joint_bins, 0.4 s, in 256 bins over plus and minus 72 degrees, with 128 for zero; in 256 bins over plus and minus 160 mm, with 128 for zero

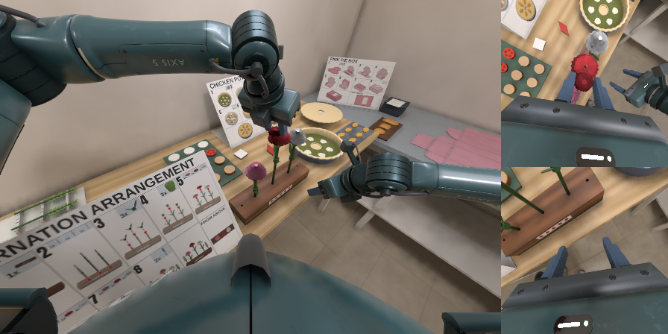R joints 88 68 -105 132 -128 58 55, 419 -217 120, 47 17 -86, 35 -94 0, 66. L joints 109 16 -92 101 -96 71 55, 470 -62 300, 42 -27 -87, -55 -83 0, 33. Torso joints 454. Base. Head 0 46. Camera 110 -1 533, 70 0 -72, 0 -100 0

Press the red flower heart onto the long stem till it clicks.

127 128 129 128 128 128 127 154 127 128 128 128 128 127 126 51 128 128 128 128 128 128
